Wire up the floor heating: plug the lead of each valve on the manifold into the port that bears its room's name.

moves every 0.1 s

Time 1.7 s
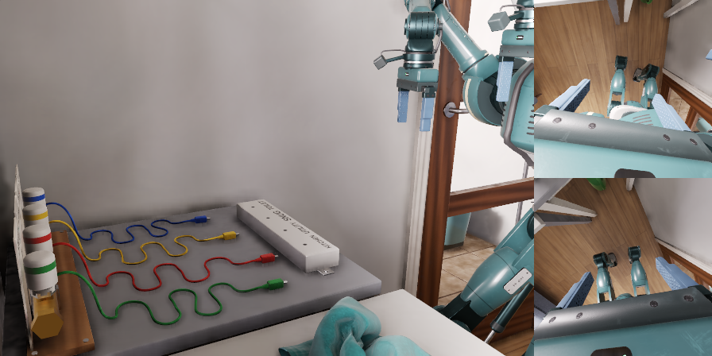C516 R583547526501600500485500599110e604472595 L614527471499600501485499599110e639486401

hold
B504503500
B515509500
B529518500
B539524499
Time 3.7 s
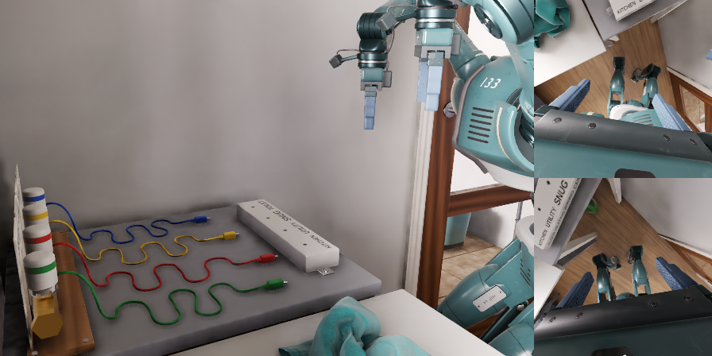C516 R559547534501600500522500598110e601472589 L568526471499600501521499598110e570486394

B518507421
B517507421
B517506423
B517506426
B516506431
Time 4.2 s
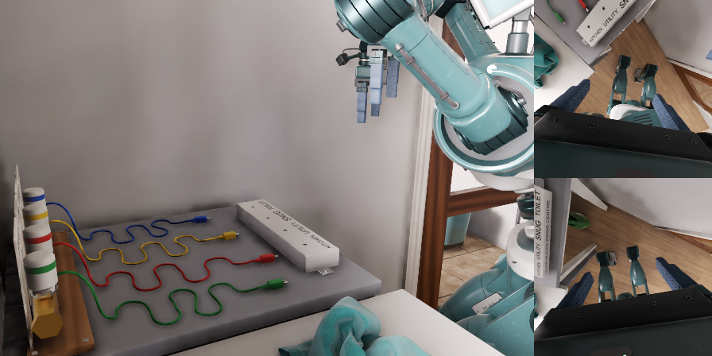C516 R563547554501600500549500587110e621472595 L554527491500600501549499587110e534486418

B514506437
B512505444
B510504452
B508504461
B506503471
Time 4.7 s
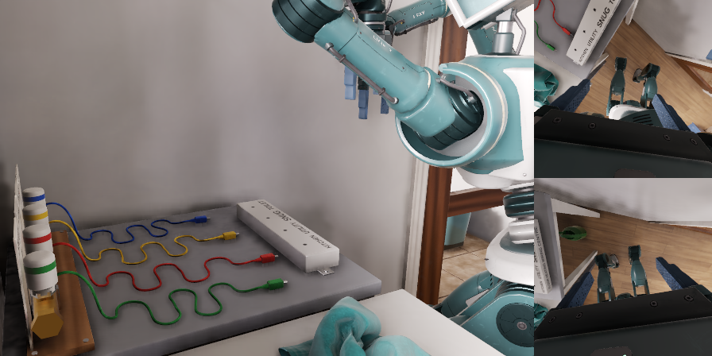C516 R569547565500600499563500577110e635472595 L549527505500600501563499577110e514486439

B504502481
hold
hold
hold
hold
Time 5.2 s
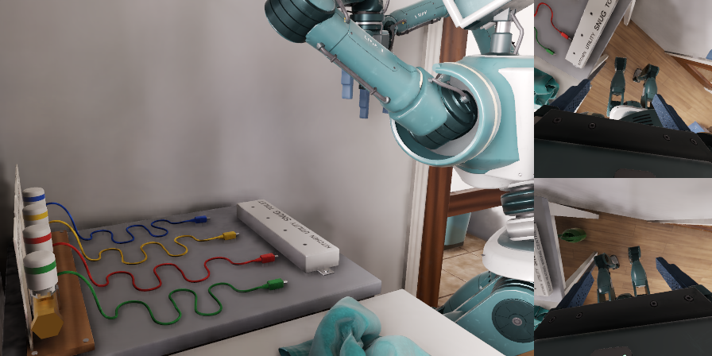C516 R571547567500600500566500575110e637472595 L549526507500600501566499575110e511486443

hold
L494508495500496498495
L488516490499492496486
L482523485499489493500
L479527482499486492487
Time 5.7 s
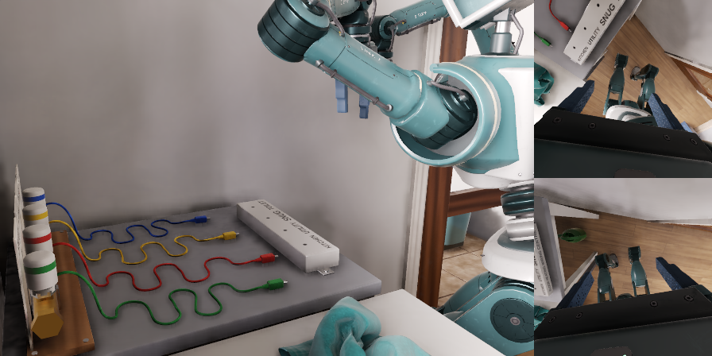C516 R571547567500600500566500575110e637472595 L544533504506600501558496582096e508493437

L477529481499485492500
L476529481498485492491
L476530481498485492500
L476530481499485492491
L476530481499485492500
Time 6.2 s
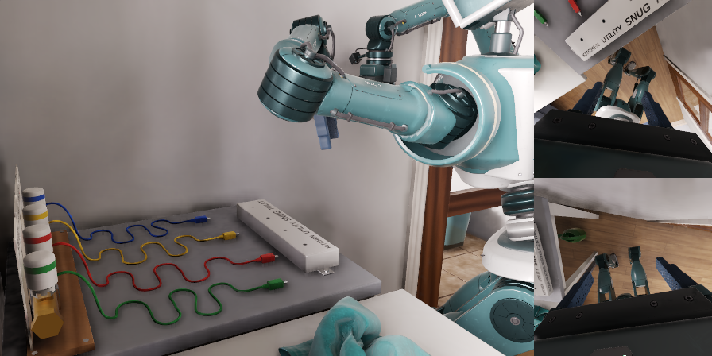C516 R571547567500600500566500575110e637472595 L530549493521598502531492595070e508513419

L475530481498485492491
L475529482498485492500
L475529482499485492490
L475530482499484492500
L475530481498484492490
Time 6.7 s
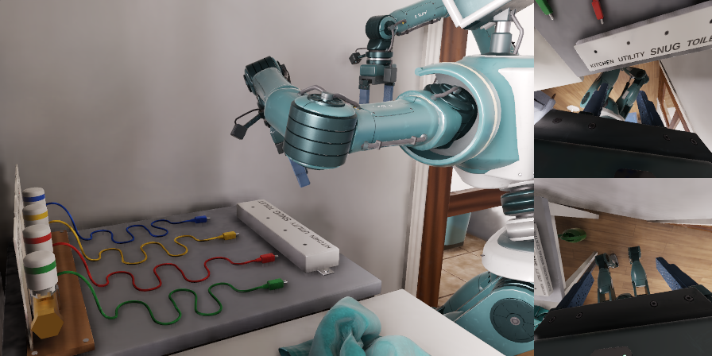C516 R571547567500600500566500575110e637472595 L515568481537592508497492600047e516527406

L475529482498485492500
L474530482499485492491
L474530482499485492500
L475529482499485493495
L479524485498488494500
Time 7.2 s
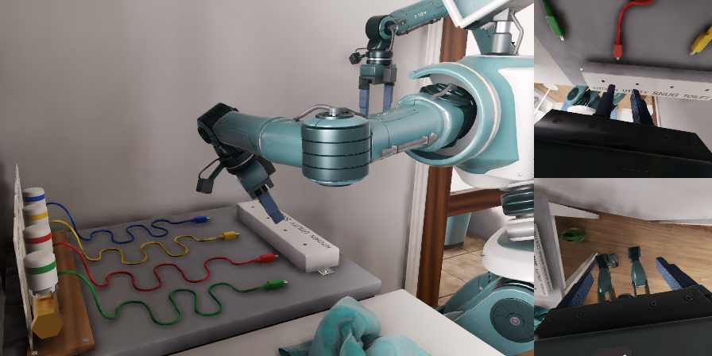C516 R571547567500600500566500575110e637472595 L502583472547587517471497596029e521532402

L484519488499491495500
L490511493499494498500
L496504497500497499500
L499501500500499500500
hold
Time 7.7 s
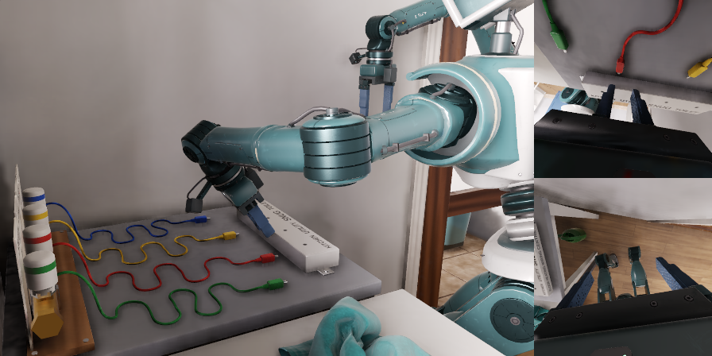C516 R571547567500600500566500575110e637472595 L498588469549585521462500592029e521532402

L500500500
hold
L500501499
L500510496500499500500
L500520492500497500500
L500524492
L500524495500499500500
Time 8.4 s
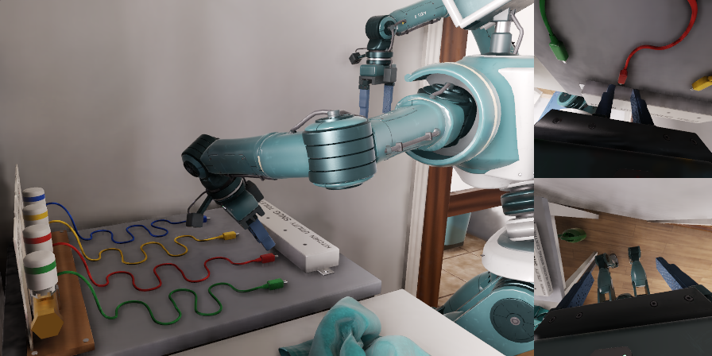C516 R571547567501600500566500575110e637472595 L498595466549585522459500591029e522532401

L499521498500499500500
L499517499
L500509500
hold
hold
hold
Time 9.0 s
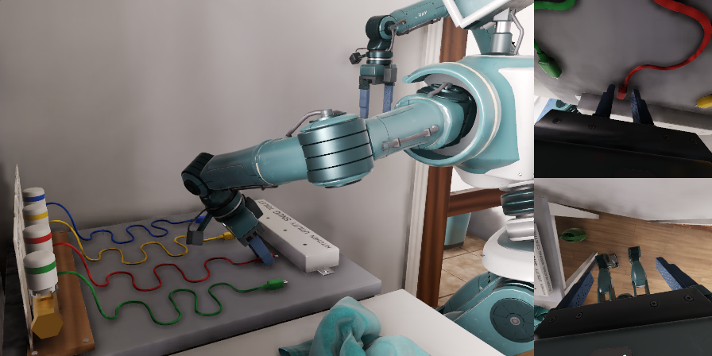C516 R571547567500600500566500575110e637472595 L497602465549585522459500591029e521532402

L500502500500500500471
hold
hold
hold
hold
hold
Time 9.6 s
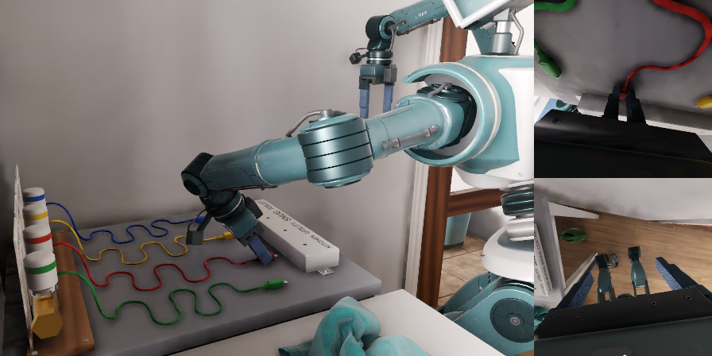C516 R571547567500600500566500575110e637472595 L497602465549585522459500591013e521532402

L501501501500500501500
L501498500497498503500
L501493500494497506500
L501488500491496509500
L501486499488495511500
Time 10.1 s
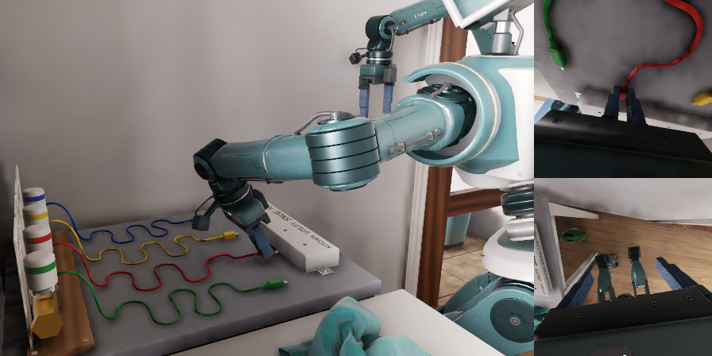C516 R571547567501600500566500575110e637472595 L498599465540590517455504589013e523533400

L501486499487494512500
L501486499488494512500
L502486499488494512500
L502486499487494511500
L502487500487494511500
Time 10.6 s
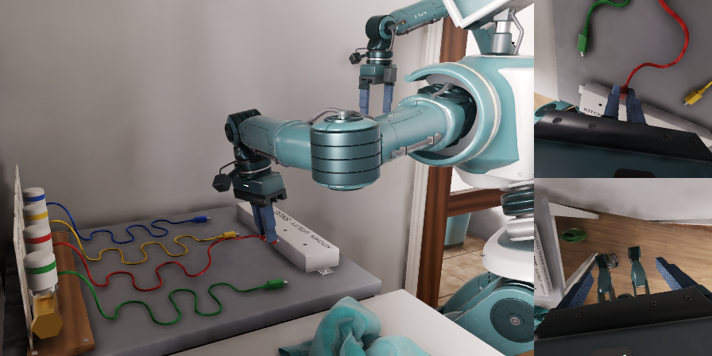C516 R571547567501600500566500575110e637472595 L498590465516599495442513580013e523532399

L502487500487494512500
L503487500487494512500
L504488500488494512500
L504490500488494512500
L506491499487494512500
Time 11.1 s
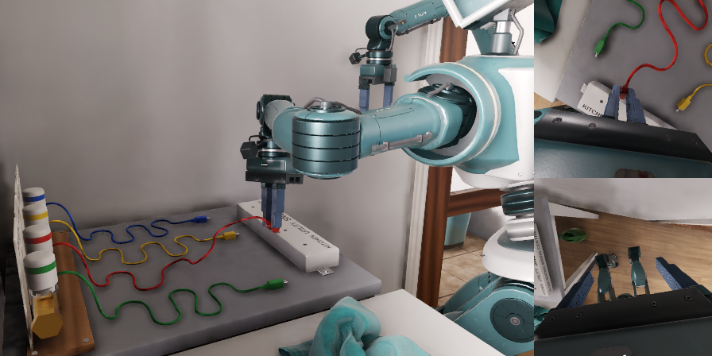C516 R571547567501600500566500575110e637472595 L500584465496597476431515571013e518530404

L507493499487494511500
L508494500488493511500
L509495500487493512500e482489523
L511496500487494512500e480489527
L511496500488494512500e482482531
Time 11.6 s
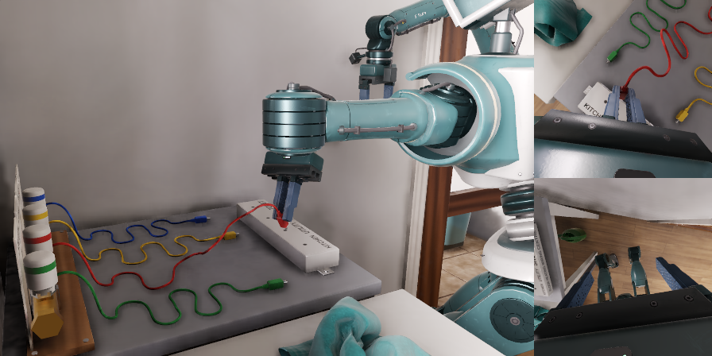C516 R571546567500600500566500575110e637472595 L506581465478584451419513557013e508526417

L513499499488494511500e482475535
L512498499487493512500e482474541
L513499499487493512500e484478547
L513500500487494512500e486483549
L513499500488494511500e490488548
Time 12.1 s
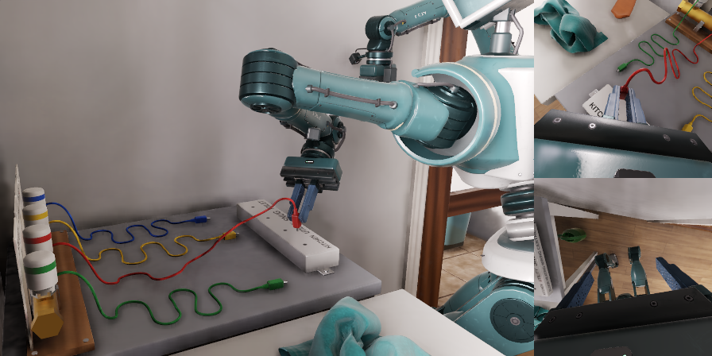C516 R571547567501600500566500575110e637472595 L513580465468563430411505546013e500514440

L511499500490494510500e494492543
L508500500492496508500e496496533
L505501500496498504500
L502500500499499501500
L501500500500499500500
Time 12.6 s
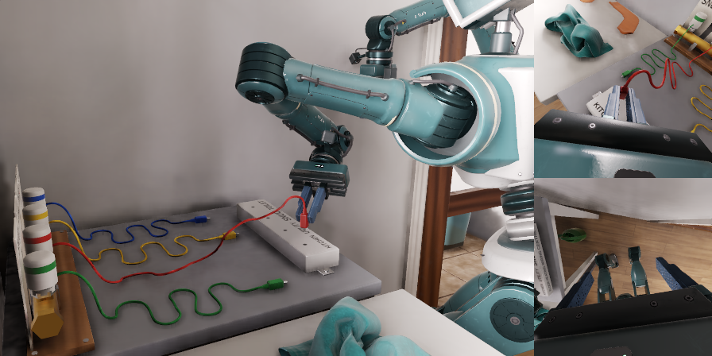C516 R571547567500600500566500575110e637472595 L516580465466553423408500540013e498512455

hold
hold
hold
L501508501
L501516502
L500516501
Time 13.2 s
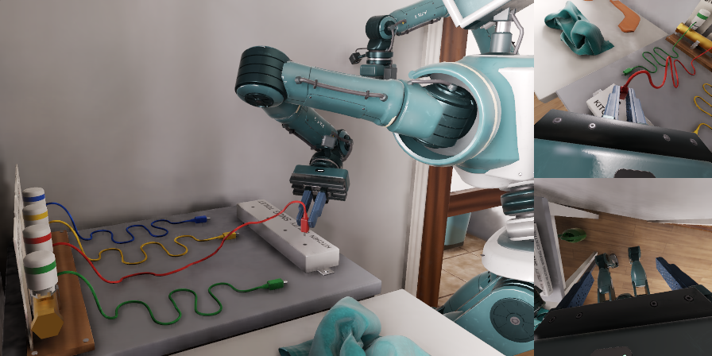C516 R571547567501600500566500575110e637472595 L516584465466553422408500540013e497514457

L500512501
L501509500
L501507500
L500506500
L500507500500500500500
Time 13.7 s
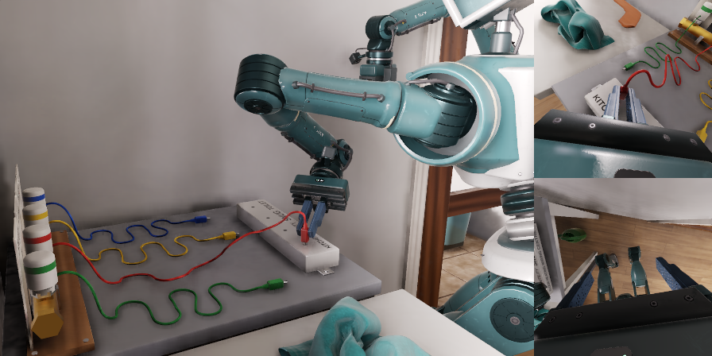C516 R571547567500600500566500575110e637472595 L516588466466553422408500540013e497517459

hold
hold
hold
L499507499502500499500
L499510498503500499500
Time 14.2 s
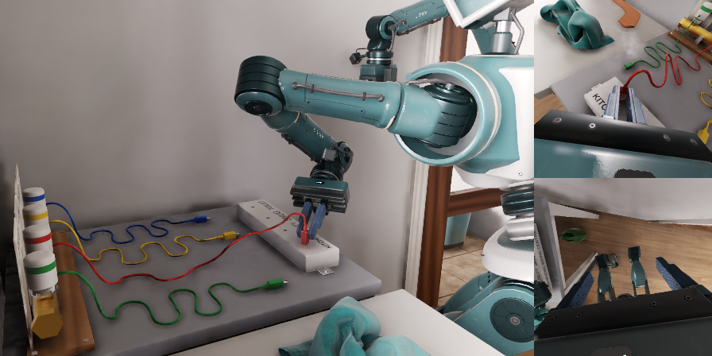C516 R571547567500600500566500575110e637472595 L516589466465552422409500541013e496518460

L499511498504499498500
L499511498
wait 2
L499511498504500498500
L499512498
L499513498
L499515497505500497500
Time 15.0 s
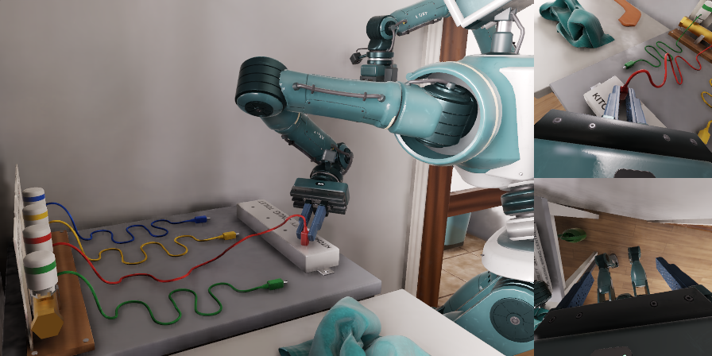C516 R571547567500600500566500575110e637472595 L516590466465553422409499540013e496518460

hold
hold
hold
L499507499502499498500
L499501500500499499500
L500499500
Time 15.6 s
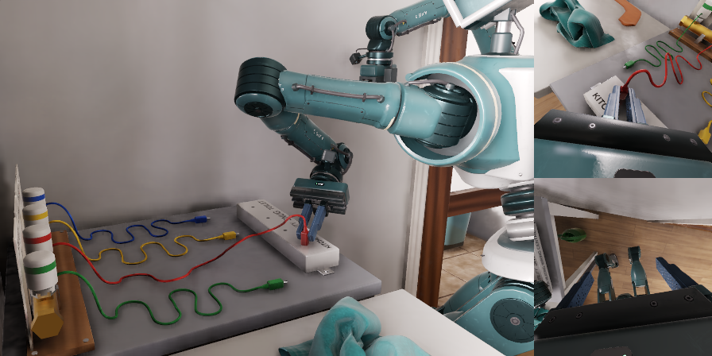C516 R571547567501600500566500575110e637472595 L516590466466553422408500540013e496518460

hold
hold
hold
L500499500500500500515
L500498501
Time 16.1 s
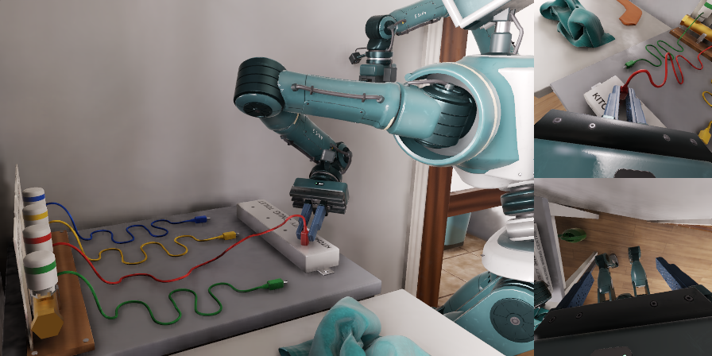C516 R571546567500600500566500575110e637472595 L516590466466554423408500540014e496518459

L501489504
L503480508502501498500e503484498
L502477511507504494500
L499479511511505490500
L495483511513506488500
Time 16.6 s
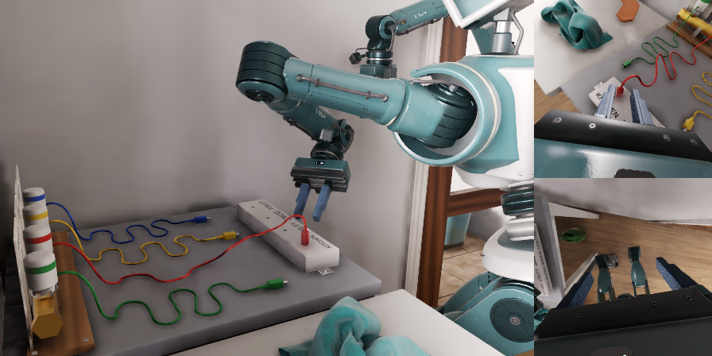C516 R571547567501600500566500575110e637472595 L517580470468563430411504544028e498511452

L492487512513506488500
L488491514513506488500
L485494514513506488500
L482496514513506488500
L479498514513506488500
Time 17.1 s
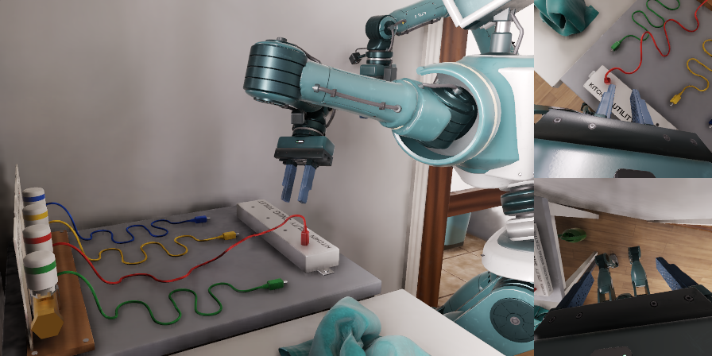C516 R571547567501600500566500575110e637472595 L511575477477583449417511555028e502511433

L479499515513506488500
L479499515513507488500
L479499514513507488500
L478499514513506488500
L478499514513506488500e504503491
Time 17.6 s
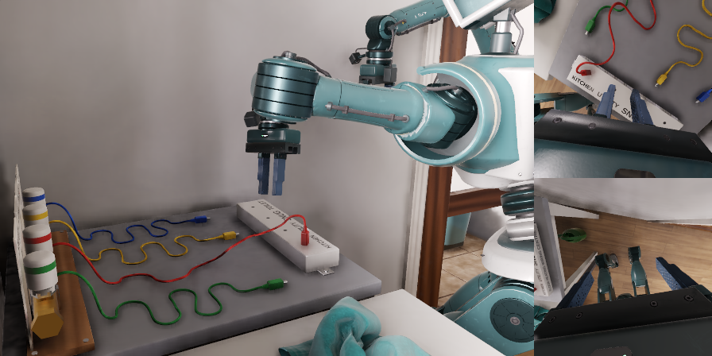C516 R571547567500600500566500575110e637472595 L498574485496597475429514569028e505516424

L479500514513506488500
L480501513513506488500
L482504512513506488500
L483507511513506488500
L484509510513506489500
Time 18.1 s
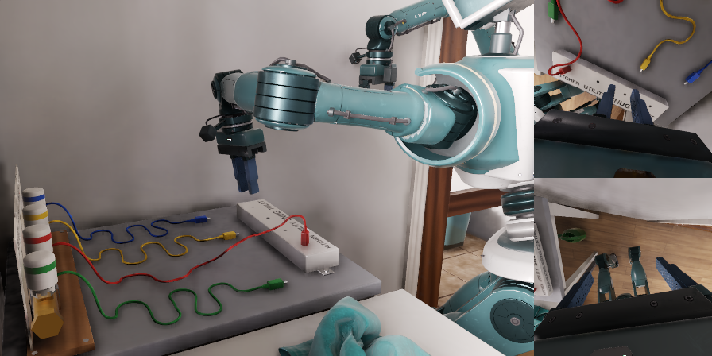C516 R571547567500600500566500575110e637472595 L487576492517598498440512579028e505518423

L485511509514506489500
L487514508514506488500
L488517506513506488500
L489518506513506489500
L491517505511505490500
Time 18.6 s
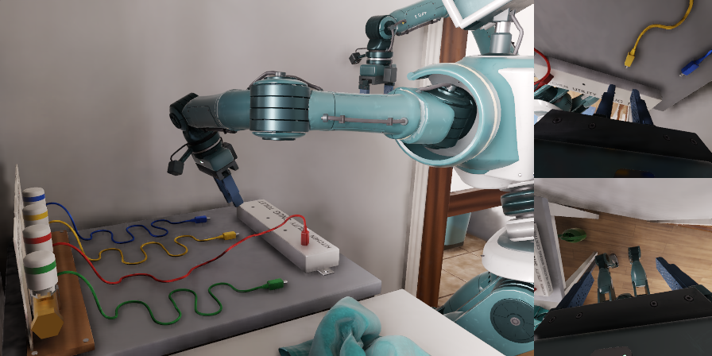C516 R571547567500600500566500575110e637472595 L480584496540590518452504588028e503523426

L494514503509504492500
L497509502505503496500
L499503500502501499500
L500500500
hold
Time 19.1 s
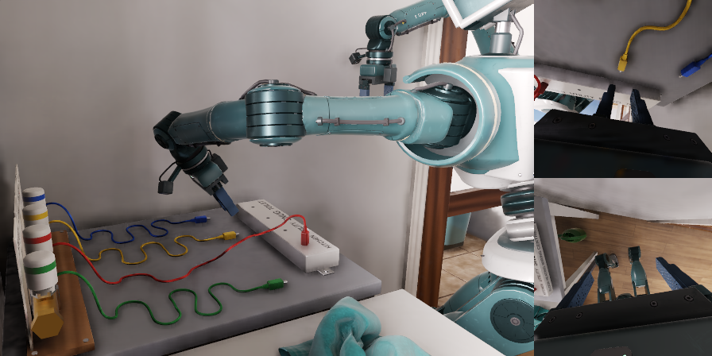C516 R571547567500600500566500575110e637472595 L479588497547585524456500590028e502525429

hold
L497510496500502500500
L495520492500505500500e497501507
L496525492500505500500e496504508
L497523495500503500500
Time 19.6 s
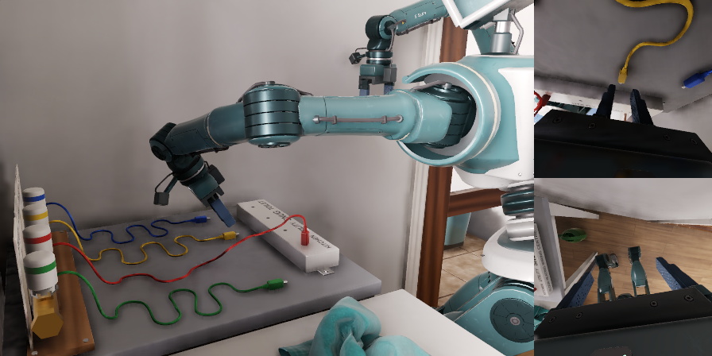C516 R571547567500600500566500575110e637472595 L477595494549585521461500592028e501526431

L499521497
L500517499
L500510500
hold
hold
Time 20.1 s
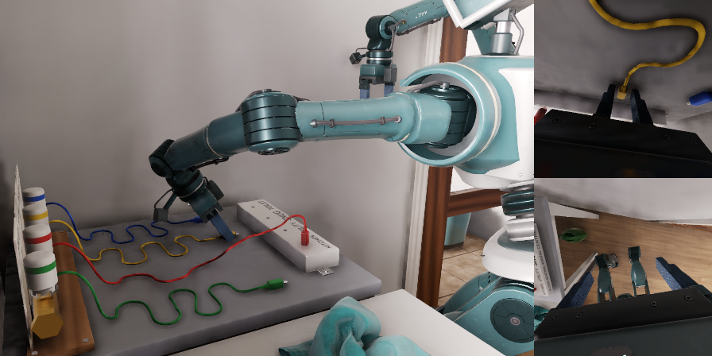C516 R571547567500600500566500575110e637472595 L477602493549585521461500592028e500529432

hold
L500502500500500500472
hold
hold
hold
hold
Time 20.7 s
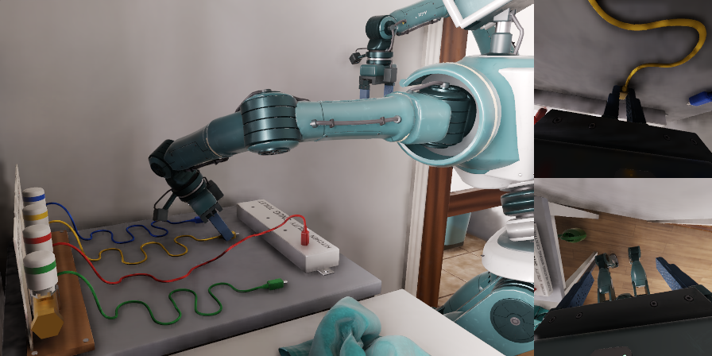C516 R571547567500600500566500575110e637472595 L477602493549585521462500592013e500529432

hold
L500499501499500503500
L500493500496499507500
L501487500494498510500
L502482500492498513500
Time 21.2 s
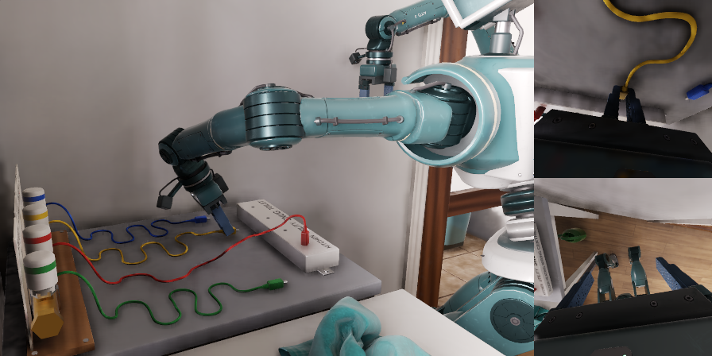C516 R571547567501600500566500575110e637472595 L477598493539591516460501592013e501527429

L502482501491498515500
L502482503491498515500
L502484504491498515500
L502485504490498516500e500485504
L503486505490498516500e499484507
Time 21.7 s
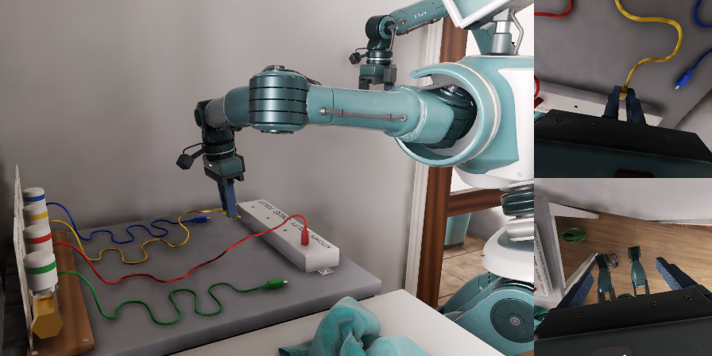C516 R571547567501600500566500575110e637472595 L478589495509600500455504589013e503520427

L504487507491498516500e498488509
L504489508490498516500
L504490509490498516500
L505491510491498515500
L506492511491498515500
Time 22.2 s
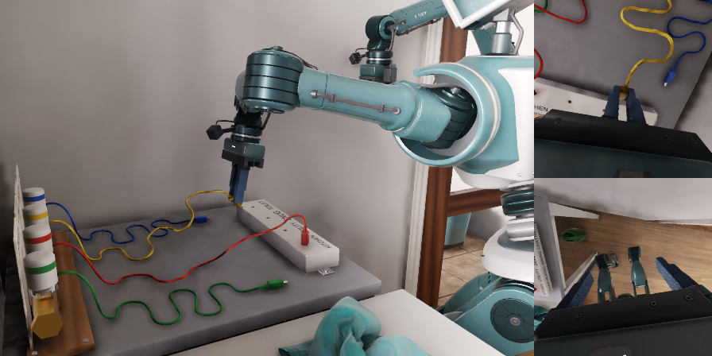C516 R571547567501600500566500575110e637472595 L481583500480596483451505587013e501514435

L506493512490497516500
L506495513490497516500
L506497514491498516500
L507497515491498516500
L507498516491498516500
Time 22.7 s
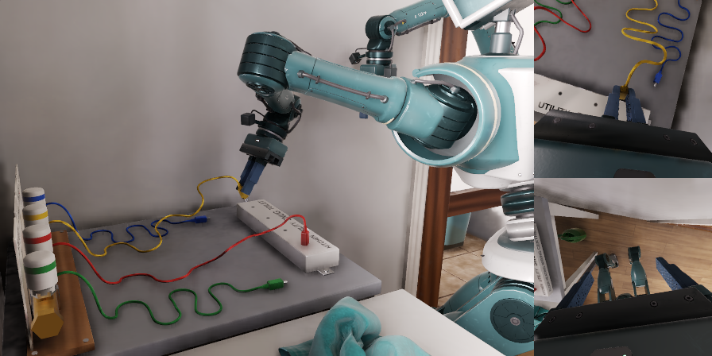C516 R571547567501600500566500575110e637472595 L485580508453582466445503584013e499508455

L507499517490498516500
L507500517490498516500
L507499518491498516500e509499551
L507499516492498514500
L506500513493498512500
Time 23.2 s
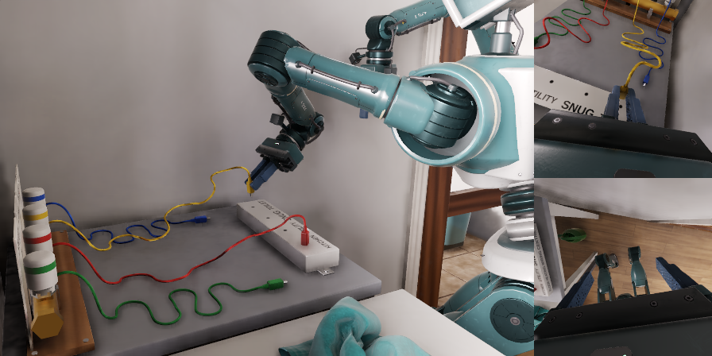C516 R571547567500600500566500575110e637472595 L489580518435559452441501581013e503507482

L504501509495499508500
L502500505498500504500
L500500501499500501500
hold
L500500500
hold
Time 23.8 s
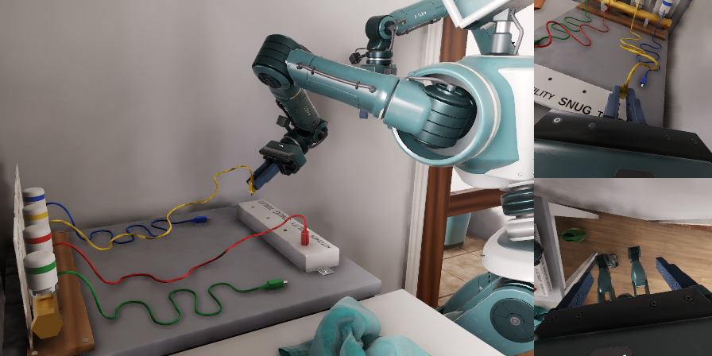C516 R571547567501600500566500575110e637472595 L489580520432553450441500581013e505509489

hold
hold
L500509500
L500517501
L500517501
L500513500
